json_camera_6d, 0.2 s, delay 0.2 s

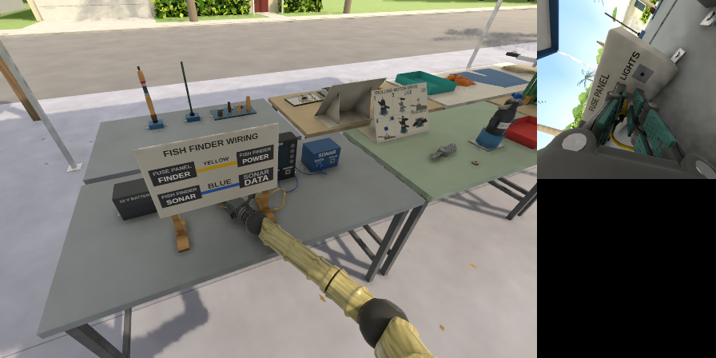R -195 64 1038, -67 -43 61, 17 71 69, 14. Base. Head 21 39. Camera 753, 0 -78 -63
{"arm": {"position": [-0.195, 0.064, 1.038], "rotation": [0.725, -0.563, 0.398, 0.169, 0.705, 0.689], "gripper": 0.014}, "base": [0.000, 0.000, 0.000], "head": [0.367, 0.681]}

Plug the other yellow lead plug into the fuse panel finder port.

{"arm": {"position": [-0.199, 0.058, 1.045], "rotation": [0.727, -0.561, 0.396, 0.171, 0.706, 0.687], "gripper": 0.000}, "base": [0.000, 0.000, 0.000], "head": [0.365, 0.680]}
